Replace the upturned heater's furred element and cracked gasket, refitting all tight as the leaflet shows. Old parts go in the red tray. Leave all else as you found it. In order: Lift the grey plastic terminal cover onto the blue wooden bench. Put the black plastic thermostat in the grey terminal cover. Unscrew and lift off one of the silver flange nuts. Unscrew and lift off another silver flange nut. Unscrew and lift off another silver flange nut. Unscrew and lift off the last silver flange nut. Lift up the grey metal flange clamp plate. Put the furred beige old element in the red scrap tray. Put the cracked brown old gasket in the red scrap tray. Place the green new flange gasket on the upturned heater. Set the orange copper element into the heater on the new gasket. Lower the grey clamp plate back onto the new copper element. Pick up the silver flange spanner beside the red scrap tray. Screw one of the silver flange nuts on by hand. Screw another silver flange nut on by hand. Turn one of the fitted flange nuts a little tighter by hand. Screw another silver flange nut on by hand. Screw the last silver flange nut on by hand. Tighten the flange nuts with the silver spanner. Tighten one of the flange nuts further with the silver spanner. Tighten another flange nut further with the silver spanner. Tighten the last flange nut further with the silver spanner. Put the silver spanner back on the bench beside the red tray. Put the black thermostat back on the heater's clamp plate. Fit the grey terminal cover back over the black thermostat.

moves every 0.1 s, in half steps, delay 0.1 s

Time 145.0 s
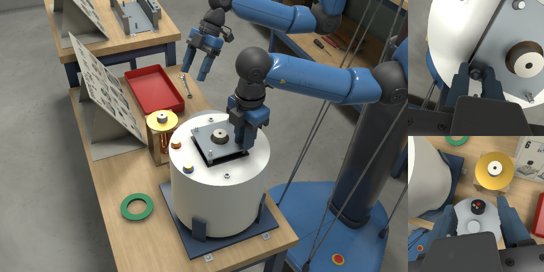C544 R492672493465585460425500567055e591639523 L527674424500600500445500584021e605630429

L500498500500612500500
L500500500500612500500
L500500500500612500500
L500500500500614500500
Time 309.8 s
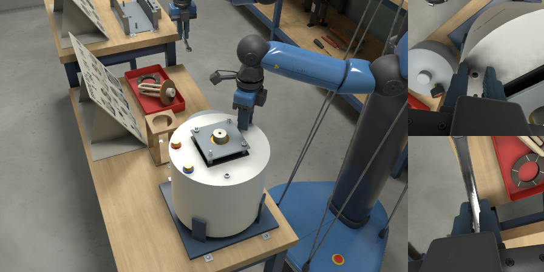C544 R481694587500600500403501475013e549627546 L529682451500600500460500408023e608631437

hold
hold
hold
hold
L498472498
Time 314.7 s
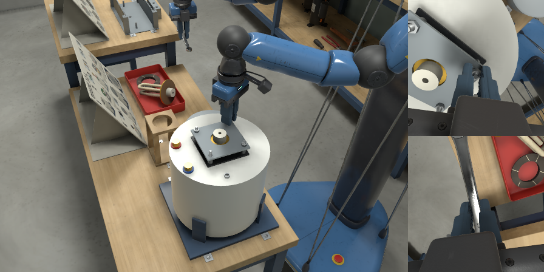C544 R481693587500600500403500475013e549627546 L518673445501600500569500572012e596624437

L498502502502616500500
L498502500502616502500
L498502500500614502500
L498502500500614502500
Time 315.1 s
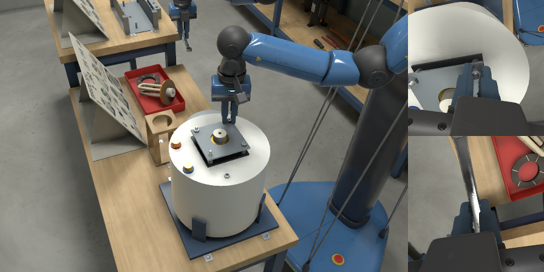C544 R481693587500600500403500475013e549627546 L518673445501600500600499492012e596624436

L498502502502616500500
L498502502502616500500
L498502502502614502500
L498502500502606502500
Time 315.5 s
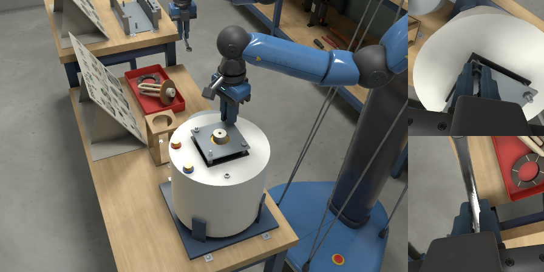C544 R481693587500600500403500475013e549627546 L518674445501600500556499417012e596624437

L500502500500566500500
L500502500500522500510
L498500500502504500509
hold
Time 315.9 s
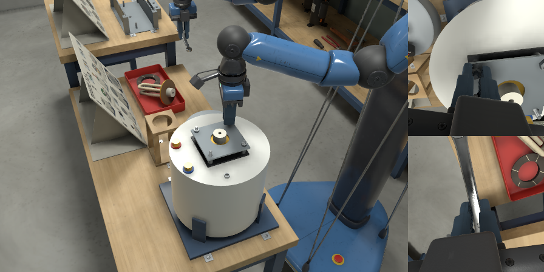C544 R481693587500600500403501475013e549627546 L518674445500600500508500400012e596624437

hold
hold
hold
hold
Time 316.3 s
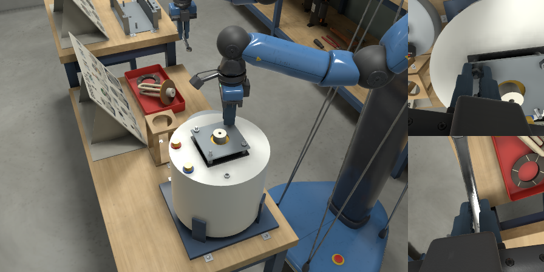C544 R481693587500600500403501475013e549627546 L518674445501600500508500400020e596624436

hold
L502500500500492500500
L502500500500452500500
L502500500498408500500
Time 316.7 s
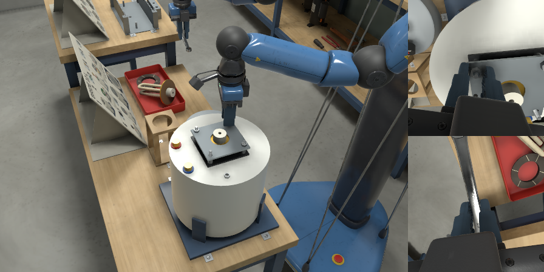C544 R481694587501600500403501475013e549627546 L517674445501600500516500401021e596624436

L502500500498390500500
L500500500500388500500
L500500500500388500500
L500498500500388500500
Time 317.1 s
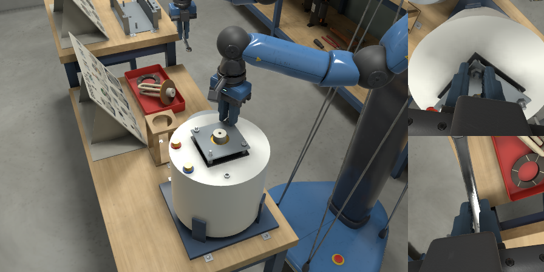C544 R481694587500600500403501475013e549627546 L517674445500600500584500445021e596624436

L502498500500386500500
L502500500500386500500
L502500500500386500500
L500500500500388500500
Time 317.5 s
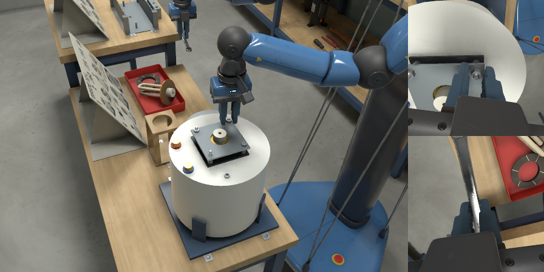C544 R481694587500600500403501475013e549627546 L518674445500600500596500529021e597625436

L500500500500388498500
L500500500500388498500
L500498500500388500500
L500498500500388500500
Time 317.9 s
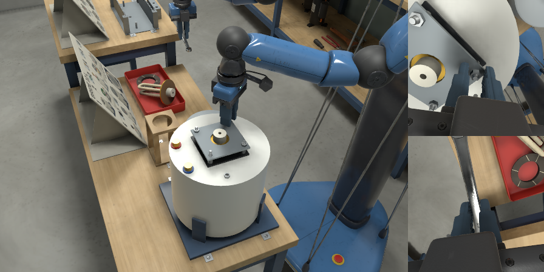C544 R481694587500600500403501475013e549627546 L517674445500600500540500592021e596624436

L502500500500388500500
L502500500500386500500
L500500500500386500500
L500498500500388500500
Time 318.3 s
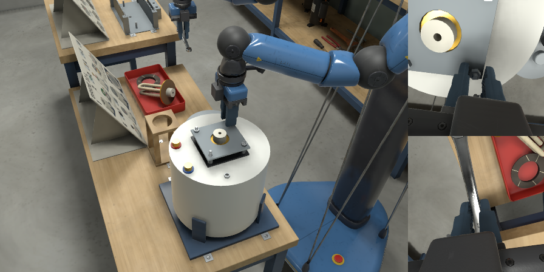C544 R481694587500600500403501475013e549627546 L518674445500600500455500589021e597625436

L500498500500388500500
L500500500500388500500
L502500500500386500500
L502500500500388500500
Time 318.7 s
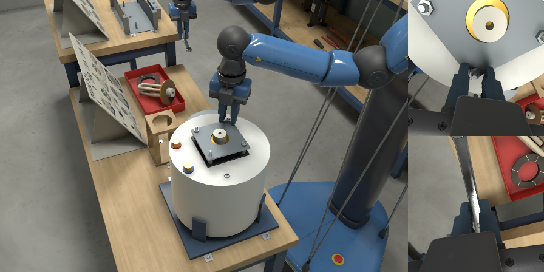C544 R481694587500600500403501475013e549627546 L517674445500600500403500523021e597625437

L500500500500388500500
L500500500500396500479
L500498500500434500500
L500498500500476500500
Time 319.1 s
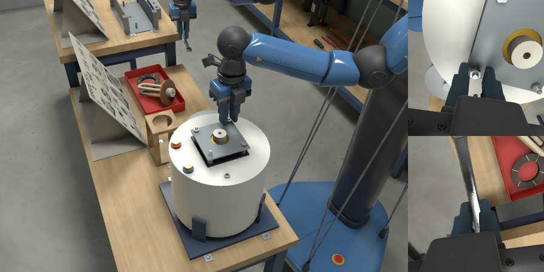C544 R481694587500600500403501475013e549627546 L517674445500600500415500447021e597625437

hold
L500500498
hold
hold
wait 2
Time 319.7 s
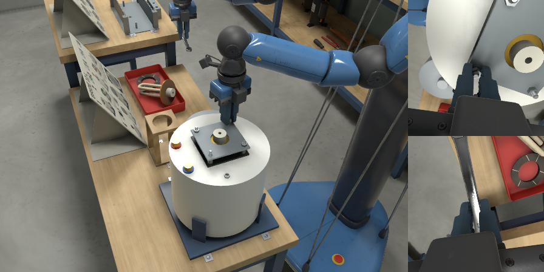C544 R481694587500600500403501475013e549627546 L517674445500600500418500443012e596624437

L500500498500548500500
L500500498500596500500
L500500498500612500500
L500500498500614500500
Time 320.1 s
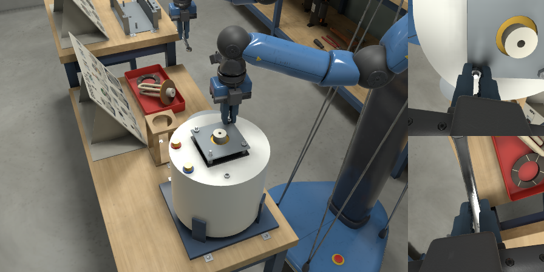C544 R481694587500600500403501475013e549627546 L518674445500600500401500486012e596624437

L498500498500614500500
L498500498500614500500
L498500498500616502500
L498500498500616502500
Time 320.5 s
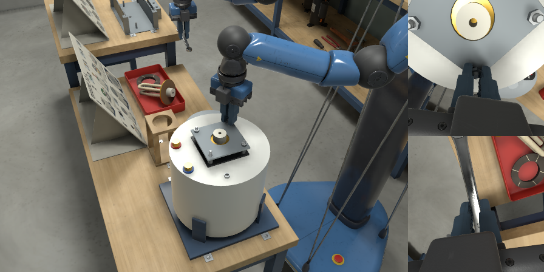C544 R481693587500600500403500475013e549627546 L518674445501600500426500567012e596624437

L496500498500614500500
L496500500500614500500
L496500500502614502500
L496500500502614500500
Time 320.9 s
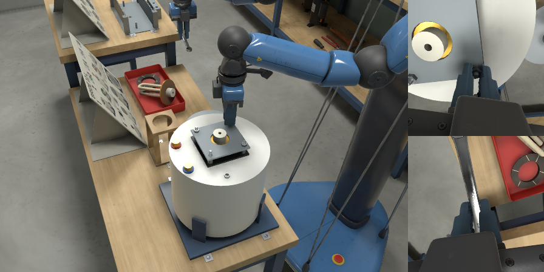C544 R481693587500600500403500475013e549627546 L518674445501600500503500600012e597625437

L496500500500616500500
L496500502500614502500
L496500502502614502500
L496500502502614500500
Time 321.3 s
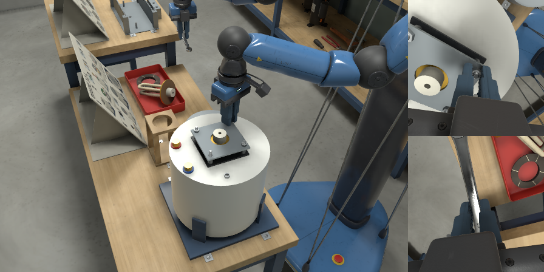C544 R481693587500600500403501475013e549627546 L518674445501600500579500562012e597625436

L498500504502616502500
L498500504502616502500
L498500504500614500500
L498500504500614500500
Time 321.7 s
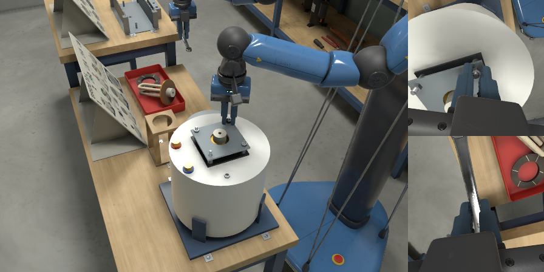C544 R481693587500600500403501475013e549627546 L518674445500600500598500479012e597625436

L500500504502614500500
L500500504502614500500
L500500504502614500500
L502500502502608500500
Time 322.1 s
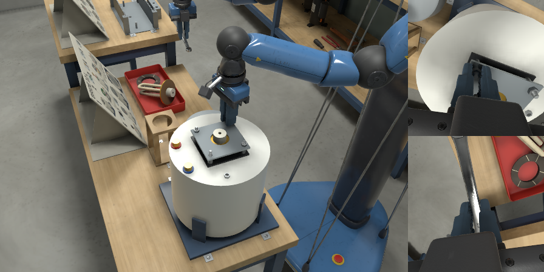C544 R481694587500600500403501475013e549627546 L517674445500600500547499412012e596624437

L502500502502568500500
L502500502502522500510
L502500502500502500509
hold
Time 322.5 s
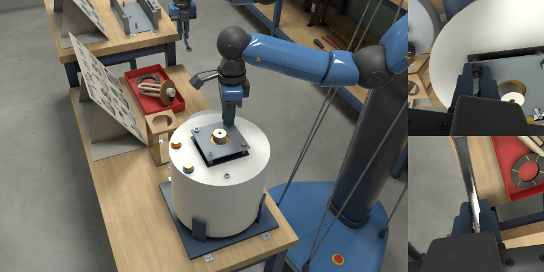C544 R481694587501600500403501475013e549627546 L517674445500600500508500400012e596625437

hold
hold
hold
L500498498502492500500
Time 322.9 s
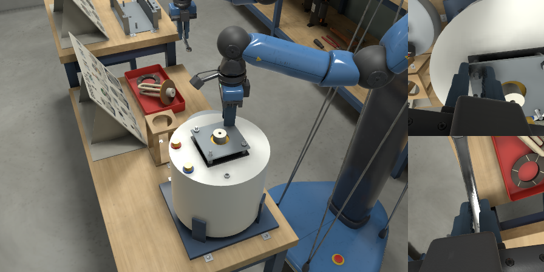C544 R481694587500600500403501475013e549627546 L518674445500600500508500400021e597625437

L500500498502452500500
L500500500500408500500
L500500500498390500500
L500498500500388500500
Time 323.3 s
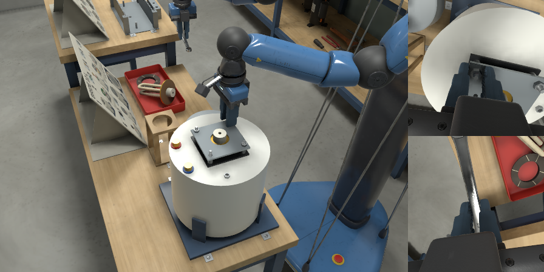C544 R481694587500600500403501475013e549627546 L517674445500600500553500415021e597625436

L500498500500388500500
L502500500500388500500
L502500500500388500500
L500500500500388500500
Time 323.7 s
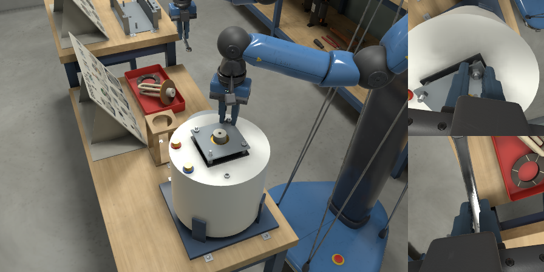C544 R481694587500600500403501475013e549627546 L518674445500600500599500486021e597625436

L500498500500388498500
L500498500500386498500
L500500500500386500500
L502500500500388500500
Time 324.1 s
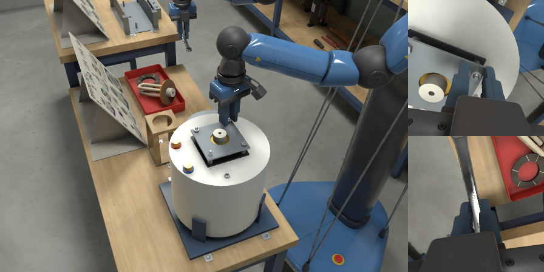C544 R481694587500600500403501475013e549627546 L517674445500600500574500567021e596624437

L502500500500388500500
L500500500500388500500
L500500500500388500500
L500498500500388500500
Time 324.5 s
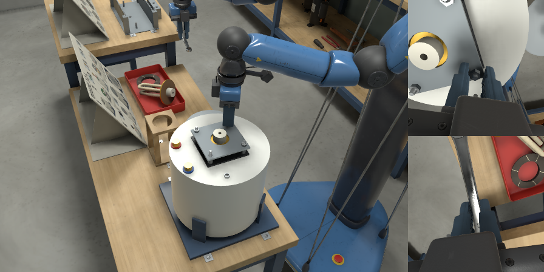C544 R481694587500600500403501475013e549627546 L517674445500600500497500600021e597625436

L500498500500386500500
L502500500500386500500
L502500500500388500500
L500500500500388500500
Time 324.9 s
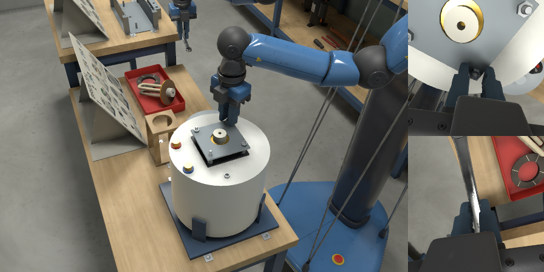C544 R481694587500600500403501475013e549627546 L518674445500600500422500562021e597625436

L500498500500386500500
L500498500500388500500
L500500500500388500500
L502500500500394500479
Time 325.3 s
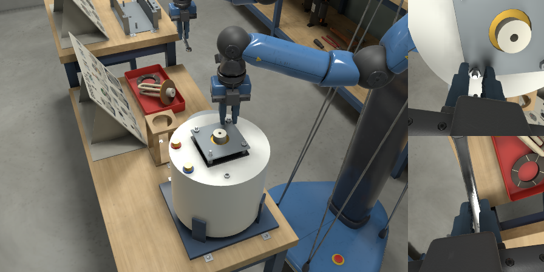C544 R481694587500600500403501475013e549627546 L517674445500600500402500480021e596625437

L502500498500434500500
L500500498500476500500
L500498500
hold
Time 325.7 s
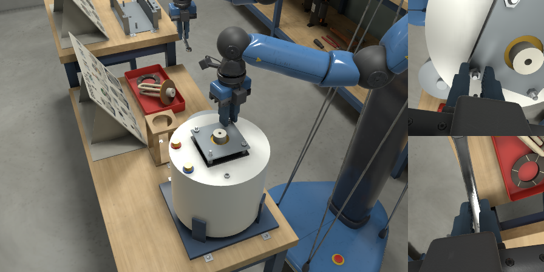C544 R481694587500600500403501475013e549627546 L518674445500600500418500443013e597625436

hold
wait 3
L500498500500550500500
L500498500500598500500
L500498500500612500500
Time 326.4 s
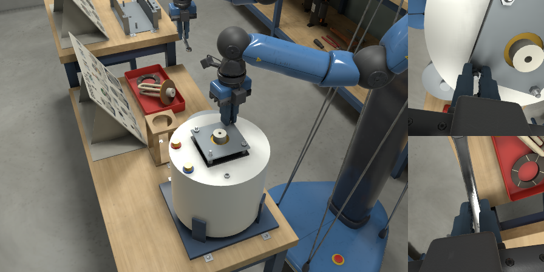C544 R481694587500600500403501475013e549627546 L518674445500600500410500456012e597625437

L500498500500612500500
L498498500500612502500
L498498500502612500500
L498498500502612500500
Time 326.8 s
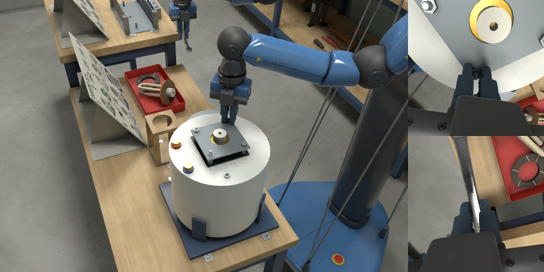C544 R481693587500600500403501475013e549627546 L518674445500600500409500540012e597625437

L498498500500614502500
L498498500500612502500
L498498500500612500500
L498498500500614500500
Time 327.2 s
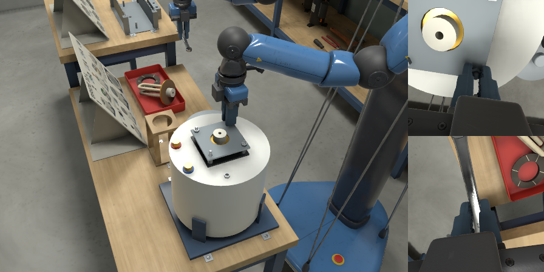C544 R481693587500600500403501475013e549627546 L518674445500600500472500596012e597625437

L498498500502614500500
L498498500502612500500
L498498502502612502500
L498498502502614502500
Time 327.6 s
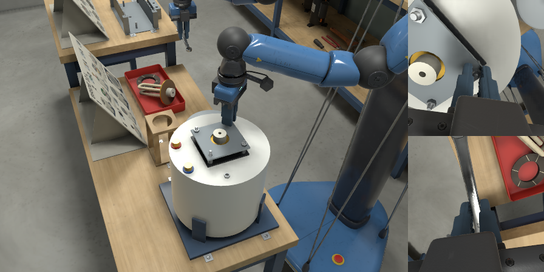C544 R481693587500600500403501475013e549627546 L518674445501600500555500583012e597625436

L498498502502614500500
L498498502502612500500
L498498502502612500500
L498498502502614500500
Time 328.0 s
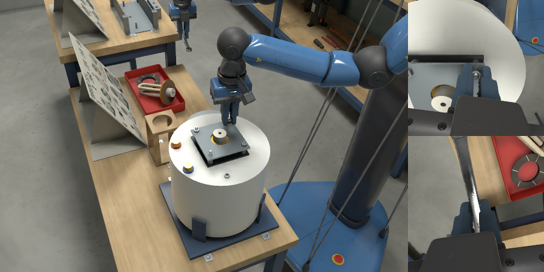C544 R481693587500600500403501475013e549627546 L518674445500600500599500511012e597625436

L498498502502614500500
L500498502502612500500
L500498502500612500500
L500498502500612500500
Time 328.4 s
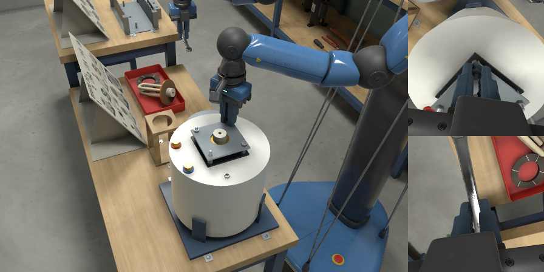C544 R481693587500600500403501475013e549627546 L518674445500600500572500431012e596625436

L500498502502606500500
L500498502502566500500
L500498502502522500510
L500498502500502500509
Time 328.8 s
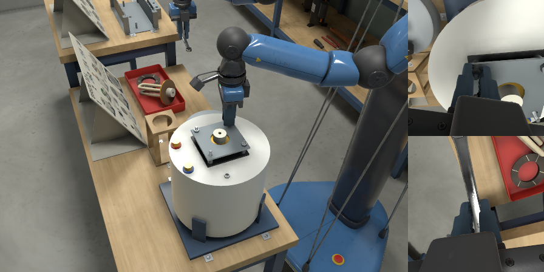C544 R481694587500600500403501475013e549627546 L518674445500600500510500400012e596624437

hold
hold
L502500500502492500500
L502500498500452500500
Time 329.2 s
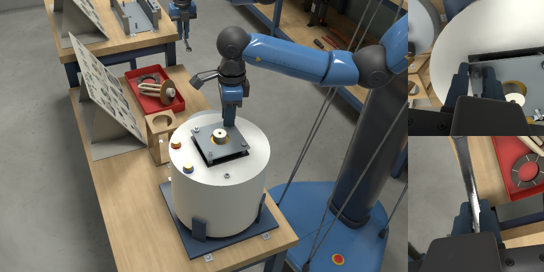C544 R481694587500600500403501475013e549627546 L517674445500600500508500400022e596624437

L502500498500408500500
L500500500500390500500
L500500500500388500500
L500500500500388500500
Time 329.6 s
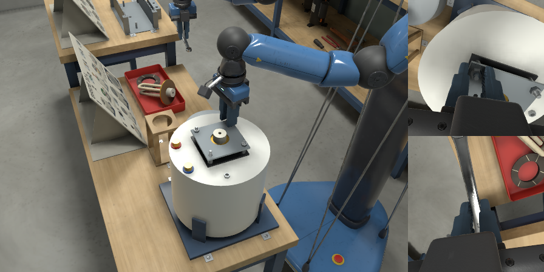C544 R481694587500600500403501475013e549627546 L517674445500600500562500422021e596625436

L502500500500388500500
L502500500500388500500
L500498500500388500500
L500498500500386498500
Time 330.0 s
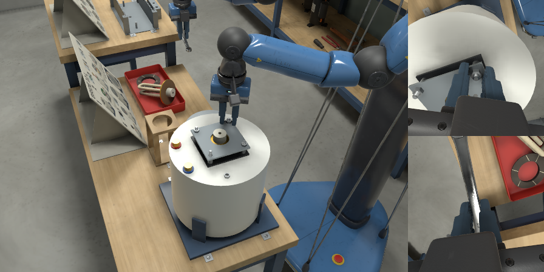C544 R481694587500600500403501475013e549627546 L518674445500600500600500496021e597625436

L500500500500386498500
L500500500500388500500
L502498500500388500500
L502500500500386500500
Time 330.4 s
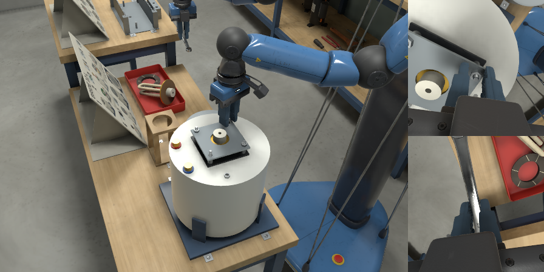C544 R481694587500600500403501475013e549627546 L517674445500600500567500574021e596625436

L500500500500386500500
L500500500500388500500
L500498500500388500500
L502498500500388500500
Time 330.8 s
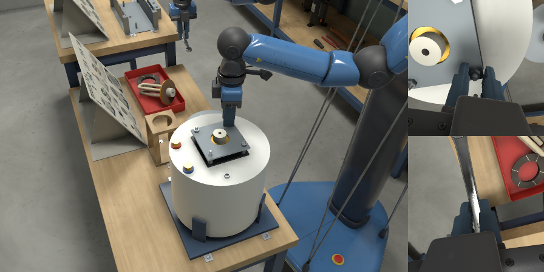C544 R481694587500600500403501475013e549627546 L517674445500600500486500599021e597625436

L502500500500388500500
L500500500500388500500
L500500498500388500500
L500498498500388500500
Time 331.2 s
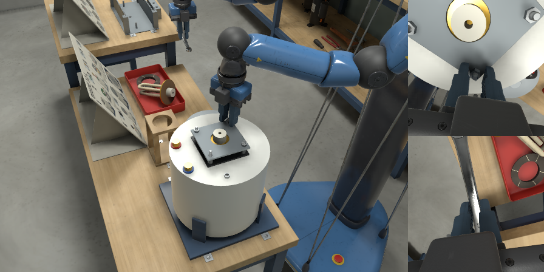C544 R481694587500600500403501475013e549627546 L518674445500600500415500553021e597625437

L500500500500386500500
L500500500500386500500
L502498500500394500479
L502498500500436500500
